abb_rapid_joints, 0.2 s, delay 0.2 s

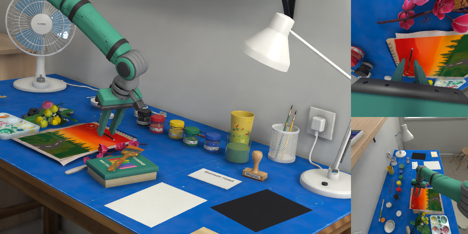R joints 36 93 127 83 97 80 27, 412 -513 27, 43 26 -87, -52 86 0, 30. Camera -1322 -628 602, 96 -5 -29, -3 -100 8
MoveAbsJ [36.2,92.9,127.3,82.9,97.5,79.7,26.9], vmax, fine, tool0;
g_MoveTo 29.7;

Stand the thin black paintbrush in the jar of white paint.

g_MoveTo 10.2;
